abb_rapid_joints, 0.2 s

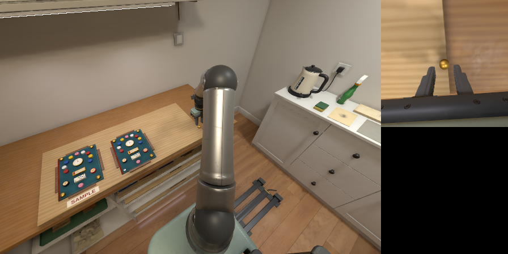R joints 39 42 8 91 -7 48 -28, 519 -312 61, 0 0 -100, 0 -100 0, 31. Torso joints 487. Base. Camera 0 105 700, 58 -39 -72, -56 -83 0
MoveAbsJ [38.5,41.7,7.9,90.7,-7.0,48.3,-28.0], vmax, fine, tool0;
g_MoveTo 30.8;
Set_torso [487.2];
Set_base [0.0,0.0,0.0];

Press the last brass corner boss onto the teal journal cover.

MoveAbsJ [38.4,41.6,7.9,90.7,-7.0,48.3,-27.9], vmax, fine, tool0;
